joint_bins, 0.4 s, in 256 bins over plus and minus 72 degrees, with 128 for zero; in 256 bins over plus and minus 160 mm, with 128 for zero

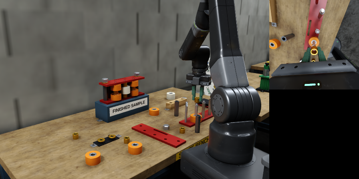R joints 18 31 102 0 47 42, 428 -191 131, 0 0 -100, -87 -50 0, 24. Torso joints 510. Base. Camera -455 660 504, 84 -47 -26, -49 -87 -1

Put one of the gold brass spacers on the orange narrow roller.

128 135 130 128 118 128 0 128 128 128 128
